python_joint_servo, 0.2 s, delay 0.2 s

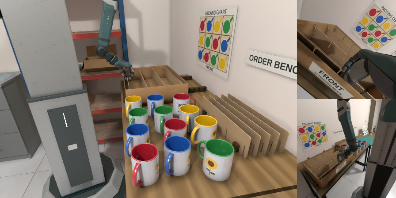R joints 97 88 110 -63 5, 30 -403 102, 3 -14 -99, -18 -97 13, 6, tips 15 35 123, 20 57 125, 4 56 124. Torso joints 963. Base. Camera -1057 -108 442, 85 -34 -41, -39 -92 -5
arm.servo_j([1.689, 1.536, 1.928, -1.103, 0.081])
arm.gripper.move(0.006)
arm.move_thumb(0.015, 0.035, 0.123)
arm.move_index(0.020, 0.057, 0.125)
arm.move_middle(0.004, 0.056, 0.124)
torso.move(0.963)
base.move(0.000, 0.000, 0.000)

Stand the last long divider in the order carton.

arm.servo_j([1.673, 1.477, 1.997, -1.107, 0.091])
arm.gripper.move(0.034)
arm.move_thumb(0.015, 0.019, 0.123)
arm.move_index(0.021, 0.069, 0.125)
arm.move_middle(0.004, 0.069, 0.124)
